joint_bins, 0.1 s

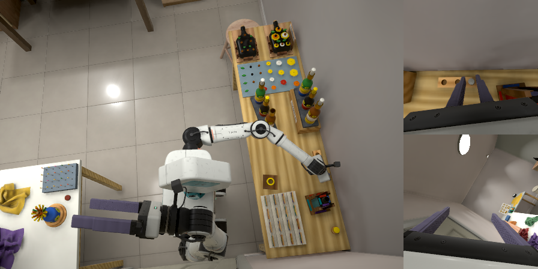R joints 156 -3 -15 31 10 69 -120, -106 -147 1023, -97 8 24, -20 36 -91, 128. L joints 91 10 -107 49 -102 63 60, 716 136 88, 44 11 -89, 24 -97 0, 31. Torso joints 311. Base. Camera 224 -209 1694, -10 33 -94, 99 0 -10

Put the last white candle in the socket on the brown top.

128 128 128 128 128 128 128 255 125 127 127 125 127 125 128 61 128 128 128 128
